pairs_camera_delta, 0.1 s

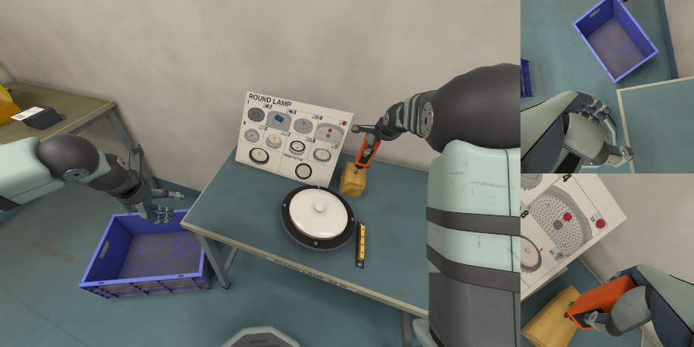R 347 -79 653, -1 68 73, 35 -69 64, 35, tips 15 15 104, 18 63 105, 3 62 105, -11 62 102. L -229 84 542, 69 21 69, 64 -62 -45, 56, tips 13 -5 104, 17 -74 105, 3 -74 105, -11 -74 102. Base. Camera 1455, 0 -68 -73

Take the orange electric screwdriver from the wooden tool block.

R: position x=+0 y=-14 z=-15 rotation rx=+0.1 ry=+0.1 rz=-0.1 grip=-15 thumb thumb_x=+2 thumb_y=+44 thumb_z=-20 index index_x=-1 index_y=-26 index_z=-9 middle middle_x=+1 middle_y=-14 middle_z=-5 ring ring_x=+1 ring_y=-7 ring_z=-1 | L: position x=+0 y=+0 z=+0 grip=-1 thumb thumb_x=+0 thumb_y=+0 thumb_z=+0 index index_x=+1 index_y=-1 index_z=+0 middle middle_x=+0 middle_y=+0 middle_z=+0 ring ring_x=+0 ring_y=+0 ring_z=+0 | base forward=+0 left=+0 turn_left=+0.0
